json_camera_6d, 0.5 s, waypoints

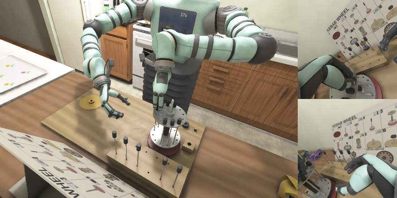R -90 35 573, 84 53 13, -35 70 -62, 40, tips 13 13 105, 18 66 105, 3 66 105. L 27 20 544, -5 77 63, 6 -63 78, 7, tips 13 -29 105, 18 -49 105, 3 -49 106. Base. Camera 541, 7 -78 -62
{"right": {"position": [-0.090, 0.035, 0.573], "rotation": [0.419, -0.476, -0.773, -0.350, 0.701, -0.621], "gripper": 0.040, "thumb": [0.013, 0.013, 0.105], "index": [0.018, 0.066, 0.105], "middle": [0.003, 0.066, 0.105]}, "left": {"position": [0.027, 0.020, 0.544], "rotation": [-0.997, -0.079, 0.017, 0.063, -0.628, 0.775], "gripper": 0.007, "thumb": [0.013, -0.029, 0.105], "index": [0.018, -0.049, 0.105], "middle": [0.003, -0.049, 0.106]}, "base": [0.000, 0.000, 0.000]}

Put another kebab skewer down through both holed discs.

{"right": {"position": [-0.090, 0.034, 0.573], "rotation": [0.419, -0.476, -0.773, -0.349, 0.702, -0.621], "gripper": 0.040, "thumb": [0.012, 0.012, 0.105], "index": [0.018, 0.066, 0.105], "middle": [0.003, 0.066, 0.105]}, "left": {"position": [0.027, 0.020, 0.544], "rotation": [-0.996, -0.085, 0.012, 0.063, -0.621, 0.781], "gripper": 0.008, "thumb": [0.013, -0.028, 0.105], "index": [0.018, -0.050, 0.105], "middle": [0.003, -0.050, 0.105]}, "base": [0.000, 0.001, 0.000]}
